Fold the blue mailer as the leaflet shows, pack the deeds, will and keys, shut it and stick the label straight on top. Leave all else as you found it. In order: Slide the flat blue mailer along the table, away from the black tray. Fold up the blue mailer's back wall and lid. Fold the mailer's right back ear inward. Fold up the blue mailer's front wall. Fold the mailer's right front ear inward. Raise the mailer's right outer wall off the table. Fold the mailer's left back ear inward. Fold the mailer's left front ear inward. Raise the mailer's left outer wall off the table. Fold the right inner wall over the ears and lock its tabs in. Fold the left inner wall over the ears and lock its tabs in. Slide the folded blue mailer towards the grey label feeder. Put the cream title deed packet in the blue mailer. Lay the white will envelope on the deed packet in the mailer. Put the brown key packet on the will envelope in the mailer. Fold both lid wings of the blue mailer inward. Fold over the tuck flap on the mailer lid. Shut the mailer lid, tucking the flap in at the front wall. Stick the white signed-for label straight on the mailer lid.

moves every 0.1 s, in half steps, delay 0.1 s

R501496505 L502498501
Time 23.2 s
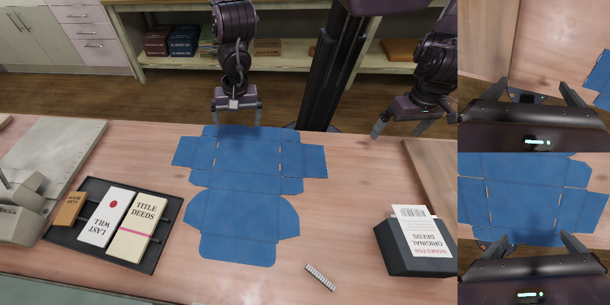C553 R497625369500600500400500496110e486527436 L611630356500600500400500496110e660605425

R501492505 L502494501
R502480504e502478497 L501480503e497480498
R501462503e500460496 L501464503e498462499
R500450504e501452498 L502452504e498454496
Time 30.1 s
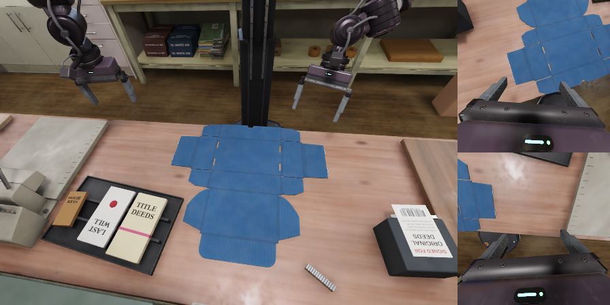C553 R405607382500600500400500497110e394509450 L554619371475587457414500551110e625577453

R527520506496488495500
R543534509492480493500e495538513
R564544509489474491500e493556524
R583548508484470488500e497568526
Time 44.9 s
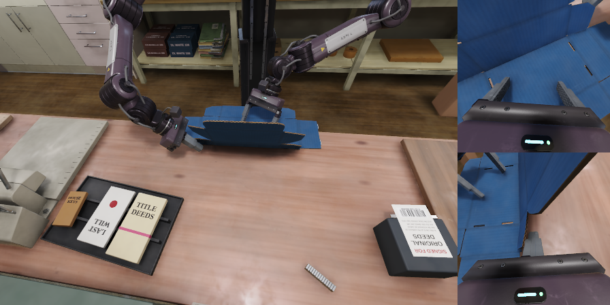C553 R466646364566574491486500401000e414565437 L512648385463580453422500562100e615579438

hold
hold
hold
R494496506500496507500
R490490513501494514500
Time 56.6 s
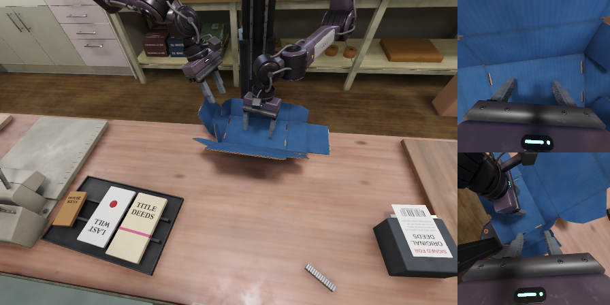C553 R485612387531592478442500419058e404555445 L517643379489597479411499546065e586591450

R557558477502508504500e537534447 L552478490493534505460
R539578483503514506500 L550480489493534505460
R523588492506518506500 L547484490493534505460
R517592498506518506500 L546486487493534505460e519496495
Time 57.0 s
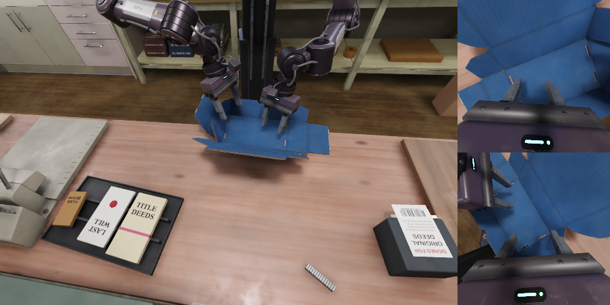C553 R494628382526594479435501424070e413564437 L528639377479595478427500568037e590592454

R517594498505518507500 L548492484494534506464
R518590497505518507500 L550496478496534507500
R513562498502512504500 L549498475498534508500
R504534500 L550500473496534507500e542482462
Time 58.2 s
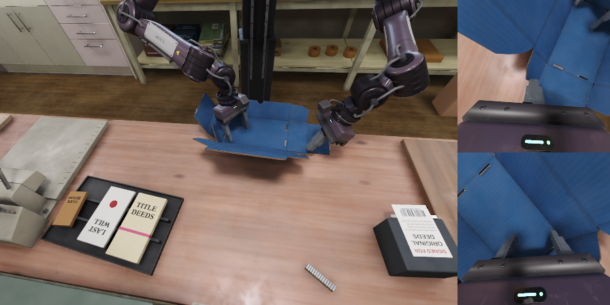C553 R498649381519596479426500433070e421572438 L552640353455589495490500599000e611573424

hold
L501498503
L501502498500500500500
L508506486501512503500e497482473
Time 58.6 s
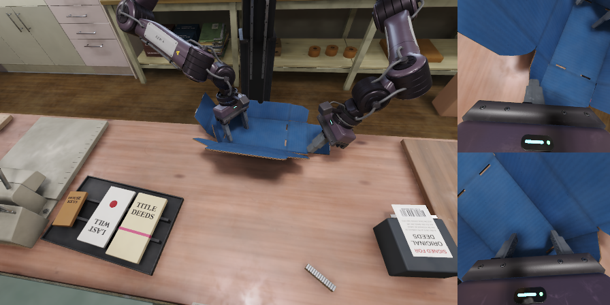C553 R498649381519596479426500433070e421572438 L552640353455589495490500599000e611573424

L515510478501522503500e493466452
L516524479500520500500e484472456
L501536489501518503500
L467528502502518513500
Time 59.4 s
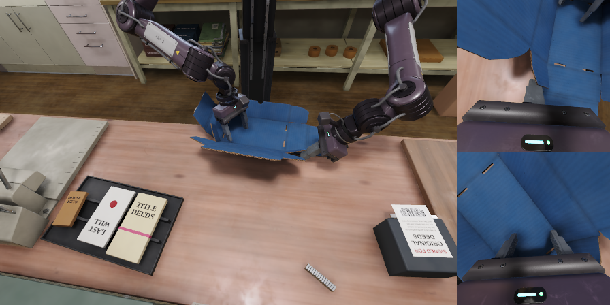C553 R497649381519596479426500433070e421572438 L547644353445583507513500599000e607570416

L496476551500494500500e554502538
L484478548502494501500e539500532
L470482545502494501500e521506528
L458492538500494500500
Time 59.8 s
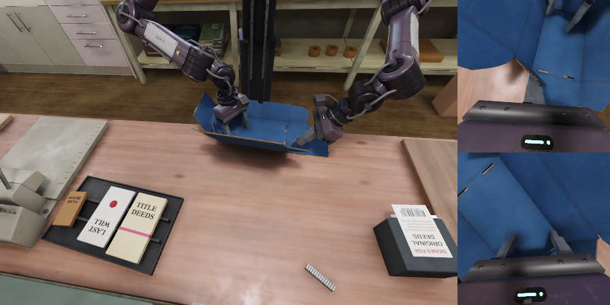C553 R498649381519596479426500433070e421572438 L543639364444583505508500600000e616571424

L450498531500496500500
L448504519500496500500
L452508503500494500500
L470506499
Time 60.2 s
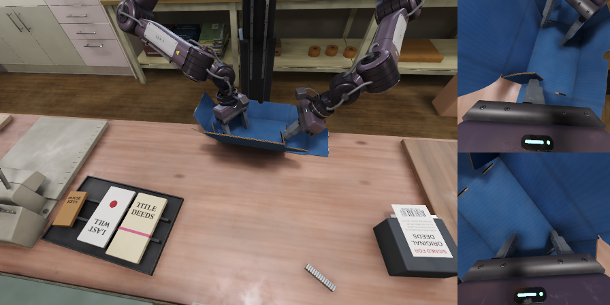C553 R498649381519596479426500433070e421572438 L533640368444583502504500600000e613574426

hold
hold
hold
hold
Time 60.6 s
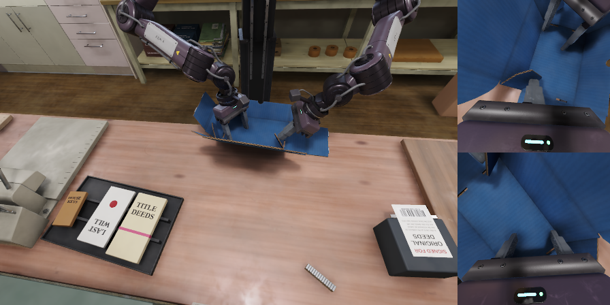C553 R498649381519596479426500433070e421572438 L531640368444583502504500600000e612574426

hold
L497500501
hold
hold
L500500500
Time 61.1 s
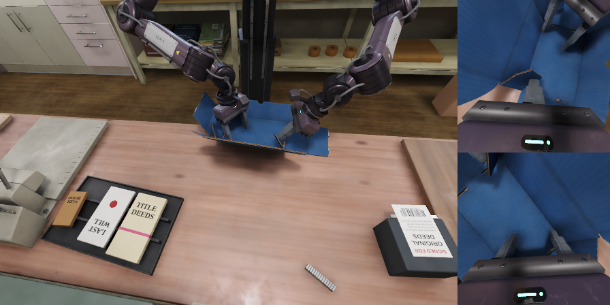C553 R498649381519596479426500433070e421572438 L531640368444583502504500600000e612574426

hold
hold
L498494508
L503490515
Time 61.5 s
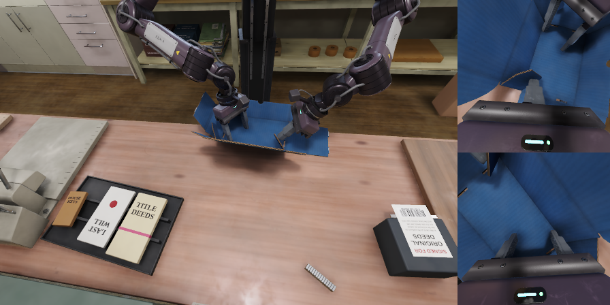C553 R498649381519596479426500433070e421572438 L531640368444583502504500600000e612574426

L536496521
L573504526
L587506529
L587504534
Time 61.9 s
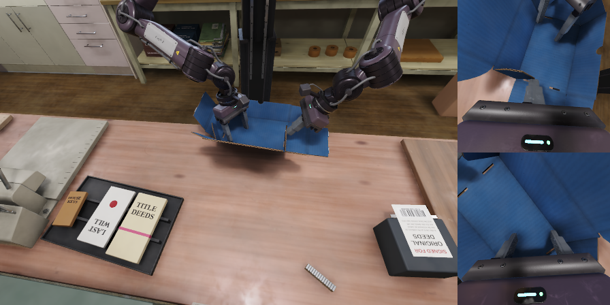C553 R498649381519596479426500433070e421572438 L544640374444583502504500600000e622572433

L579500543
L569498556
L562502565501498498500
L553510569500496496500
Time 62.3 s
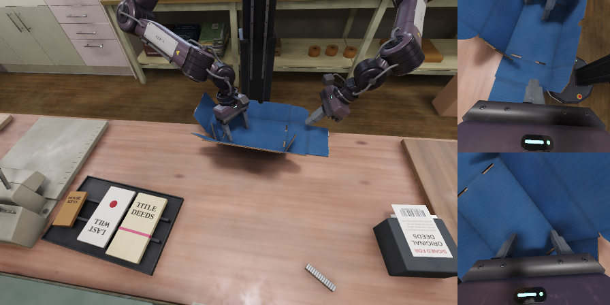C553 R498649381519596479426500433070e421572438 L560640385445583502503500600000e634567446

L539528573500490488500
L519538571501486482500
L476526553501490487500
L439506525
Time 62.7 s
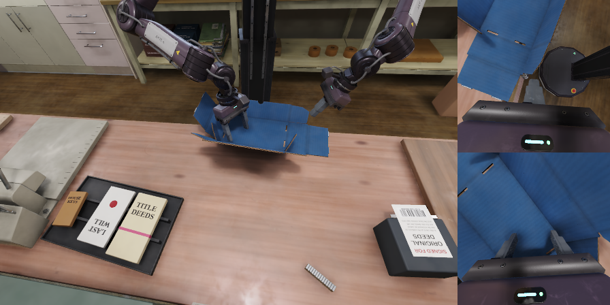C553 R498649381519596479426500433070e421572438 L563646400453588498495500600000e639564457

L450490487500502500500
L479480460500506500500
L485480450500508500500
L476482454500510500500
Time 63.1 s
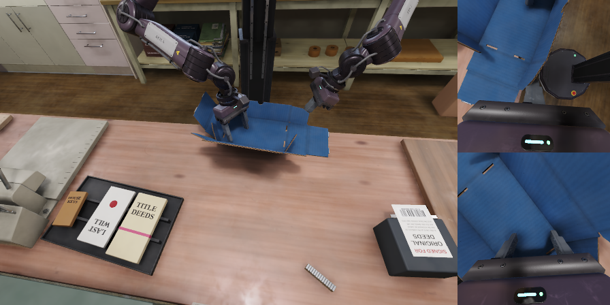C553 R498649381519596479426500433070e421572438 L555643394453588499499500600000e634568450

L461484464500510500500
L451488472500510500500
L449492485500510500500
L449498496500510500500
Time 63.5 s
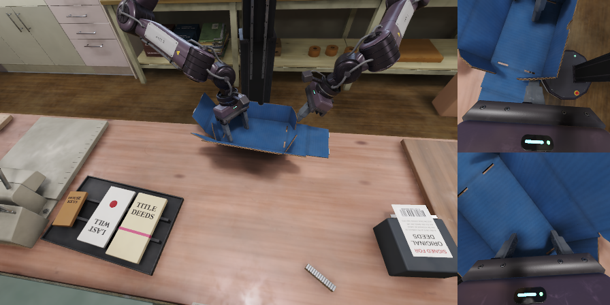C553 R498649381519596479425500433070e421572438 L545641387453588503507500600000e626572440

L451502509500508500500
L454504515499508502500
L466500508
L484494491500502500500
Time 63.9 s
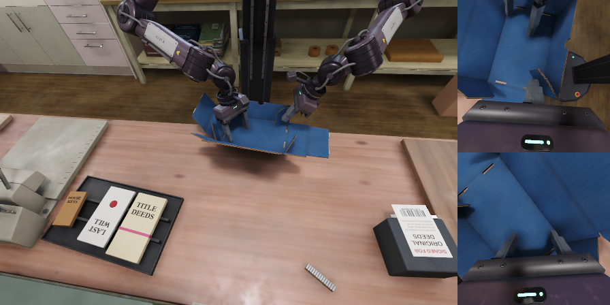C553 R498649381519596479425500433070e421572438 L536641389453588506512500599000e621575437

L524494466
L558498448e522472473
L577504454e535466483
L582504469501498503500
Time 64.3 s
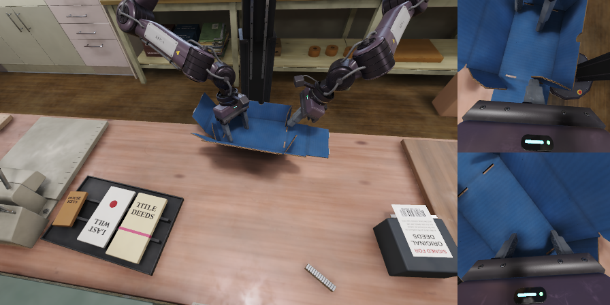C553 R498649381519596479425500433070e421572438 L546641380453588506513500599000e624571433

L586506491501494505500
L588510511500492507500
L589512521499494509500
L592510520499494509500
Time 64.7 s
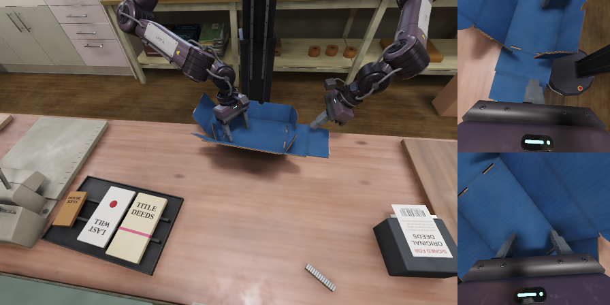C553 R498649381519596479425500433070e421572438 L565643381448586504508500600000e634565441

L592510520500494507500
L583510520500494507500
R499514506502498501500 L550506513
hold
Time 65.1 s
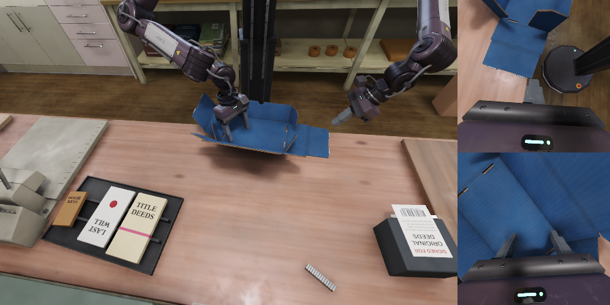C553 R498649381519596479425500433070e421572438 L582645384444583502504500600000e641559448

hold
hold
hold
hold
hold
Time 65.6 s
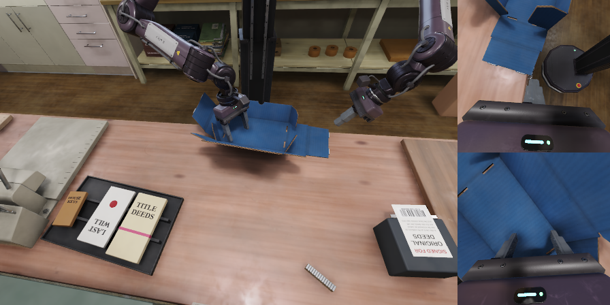C553 R498649381519596479426500433070e421572438 L582645384444583502504500600000e641559448

L497498501
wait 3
R499502506 L496500519500490500500
R500492507502500501500 L496500532500484500500
R509490512502514501500 L498498527500490500500
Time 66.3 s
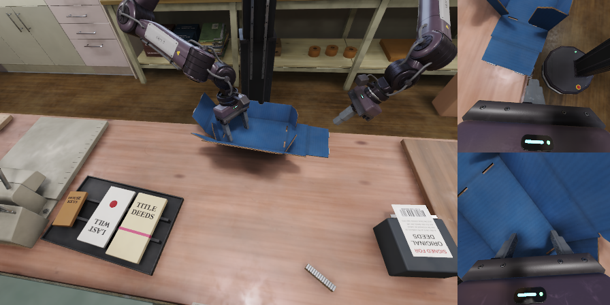C553 R498649381518596480426500433070e421572438 L582645387444583499498500600000e643558453

R520492518503530499500 L499498511500496500500
R525498521504536500500
R524500518503538502500
R524500518503538502500
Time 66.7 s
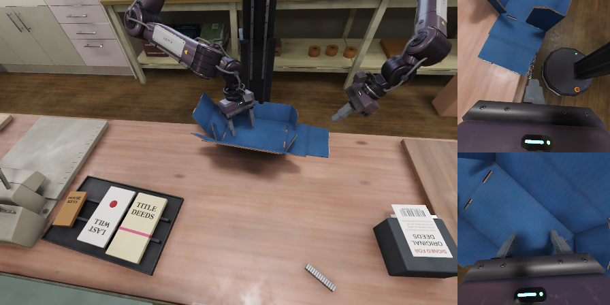C553 R503648385512597478411501454070e427577440 L581645389444583498496500600000e644557454

R523500520504536500500 L499498502
R524500523504536500500e543526509
R524500523504536500500
R523500520504536500500
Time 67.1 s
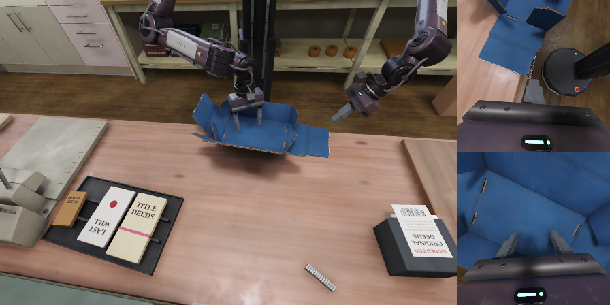C553 R508648389507598479403502478070e433582442 L582645389444583498496500600000e644557454

R523502520506538501500
R525500521505538503500
R524500523503536502500
R524500523504536500500
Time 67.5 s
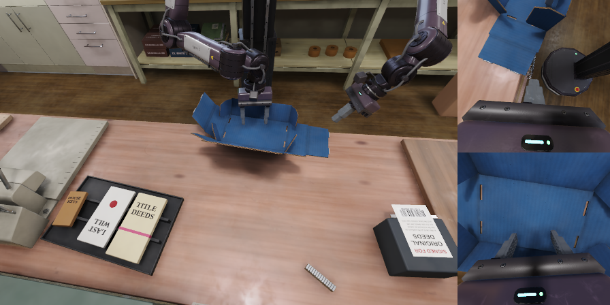C553 R514648394499598482400501510070e449590451 L582645388444583498496500600000e644557454

R519500523504532500500
R506500529502508501500
R492500526499482502500
R481498485497470501500
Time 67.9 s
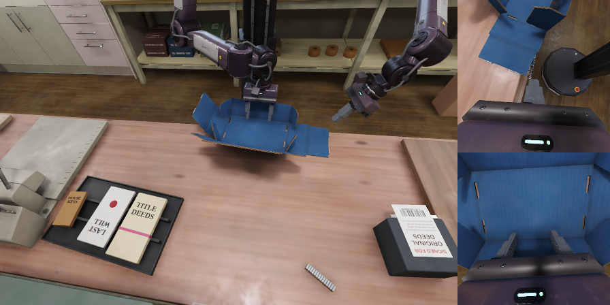C553 R516648399497599485402500520070e454591456 L582645389444583498496500600000e644557454

R472496436494470499500e471488454
R469496413494470499500e469482438
R471498419493472500500
R484510452496482500500
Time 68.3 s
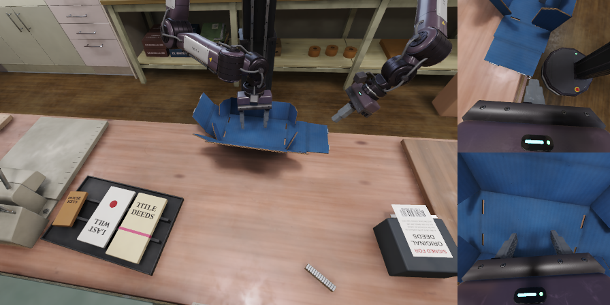C553 R510648383501598480400500494070e445587444 L582645388444583498496500600000e644557454

R494522487
R498516503
hold
R497516505
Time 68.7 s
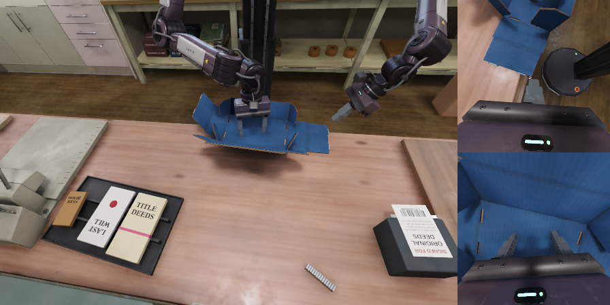C553 R510649381502598478400500491070e443585441 L582645389444583498496500600000e644557454

hold
hold
L498522492
L498544480
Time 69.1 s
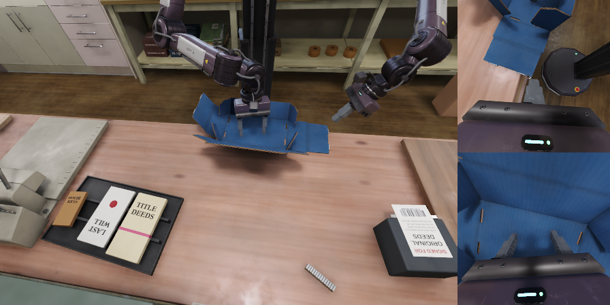C553 R510649381502598479400500491070e443586441 L582647388444583498496500600000e642558453

L495552476
L491548479
L472532493
L455510506
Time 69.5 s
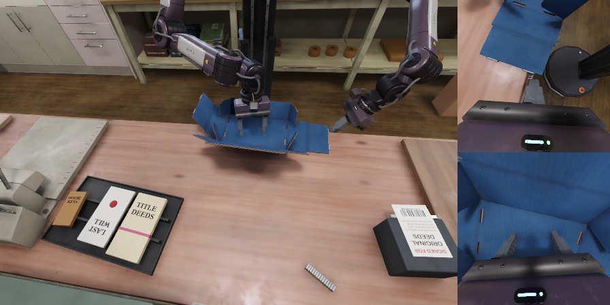C553 R510649381502598479400500491070e443586441 L579657384444583498497500600000e637565448

L460478509499504502500
L478454506498508503500
L479442504500510504500
L475440504501510505500
